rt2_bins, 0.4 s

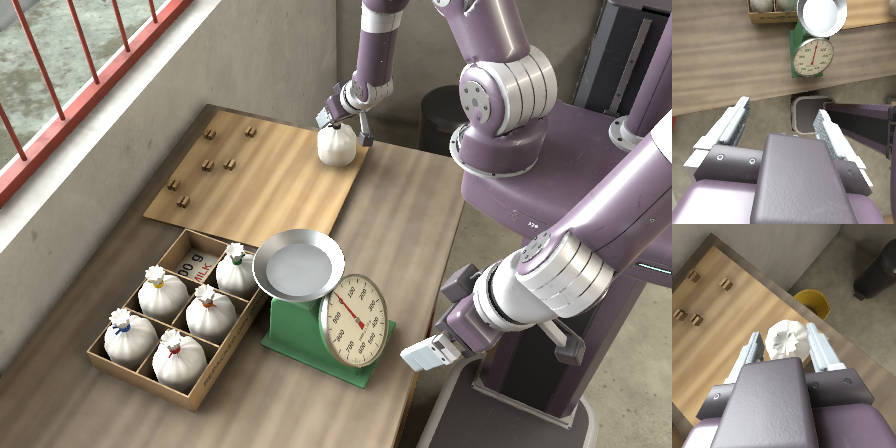R -194 -587 930, -33 -52 -79, -84 54 0, 63. L 390 -149 1198, -10 -46 -88, -98 21 0, 94. Base. Camera 819 -62 1862, -59 -31 -75, -46 89 -1

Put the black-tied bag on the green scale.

0 128 128 127 128 128 127 255 128 128 128 128 128 128 0 128 128 128
